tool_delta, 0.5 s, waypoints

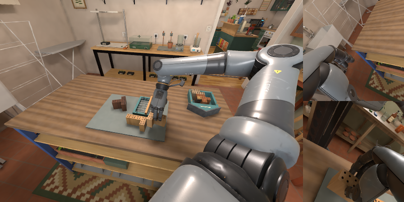R 50 418 385, 1 100 -1, -38 0 -93, 23, tips 17 29 123, 25 68 124, 6 68 124, -14 43 56. L -520 232 99, -1 100 0, 67 0 -74, 96, tips 17 13 122, 29 -106 123, 6 -107 125, -18 -107 121. Base. Head -42 40. Camera 540, 1 64 77, 100 -1 0

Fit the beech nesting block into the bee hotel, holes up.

R505488467500500519485t503525491i499486496m500487495r500500500 L500500500500500500500 B500500500 E500500
